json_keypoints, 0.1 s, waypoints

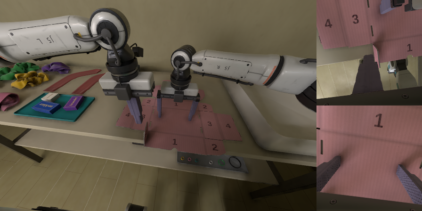R 491 -13 15, 1 0 -100, 1 -100 0, 126. L 382 114 97, 1 -8 -100, 0 -100 8, 0. Base. Head 9 43. Camera 150 12 390, 72 11 -68, 15 -99 0
{"right": {"points": [490.2, -13.2, 134.8, 490.4, 59.5, 14.7, 492.1, -86.1, 14.9]}, "left": {"points": [381.4, 123.4, 217.1, 382.3, 104.3, 98.2, 382.3, 124.3, 96.7]}, "base": [0.0, 0.0, 0.000], "head": [0.151, 0.752]}

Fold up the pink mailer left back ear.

{"right": {"points": [489.6, -11.1, 122.5, 489.2, 61.2, 1.4, 490.5, -86.8, 3.5]}, "left": {"points": [426.7, 171.2, 208.3, 427.2, 153.5, 89.2, 427.2, 173.7, 87.9]}, "head": [0.137, 0.753]}
